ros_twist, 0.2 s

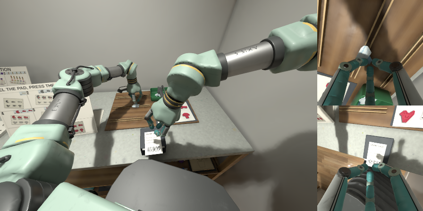R 335 103 200, -1 33 -94, 3 -94 -33, 12, tips 0 -14 147, 12 7 147, -12 7 147. L 623 347 50, 0 -1 -100, 21 98 -1, 12, tips 0 14 146, 12 -7 147, -12 -7 147. Base. Camera 107 26 536, 71 21 -67, 28 -96 0

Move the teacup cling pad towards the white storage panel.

right_twist: {linear: {x: 0.000, y: 0.000, z: 0.000}, angular: {x: 0.00, y: 0.00, z: 0.00}}
right_gripper: {position: 0.012}
right_thumb: {thumb_x: 0.000, thumb_y: 0.000, thumb_z: 0.000}
right_index: {index_x: 0.000, index_y: 0.000, index_z: 0.000}
right_middle: {middle_x: 0.000, middle_y: 0.000, middle_z: 0.000}
left_twist: {linear: {x: -0.003, y: -0.001, z: -0.031}, angular: {x: 0.00, y: 0.00, z: 0.00}}
left_gripper: {position: 0.012}
left_thumb: {thumb_x: 0.000, thumb_y: 0.000, thumb_z: 0.000}
left_index: {index_x: 0.000, index_y: 0.000, index_z: 0.000}
left_middle: {middle_x: 0.000, middle_y: 0.000, middle_z: 0.000}
cmd_vel: {linear: {x: 0.000, y: 0.000}, angular: {z: 0.00}}
